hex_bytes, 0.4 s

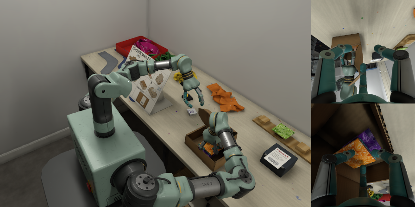R 302 936 810, 1 97 25, -87 -11 48, 46, tips 0 -31 147, 27 15 147, -27 15 147. L 257 819 1014, 39 83 -40, 55 14 82, 61, tips 0 39 146, 34 -19 147, -33 -19 146. Base. Camera 984, 2 63 77, 100 -3 0

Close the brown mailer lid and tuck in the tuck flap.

800800800800800800A4C8007FE7F38008008008008008006CA8397BF7F76F5B6F920800800800800800800800800800800800800
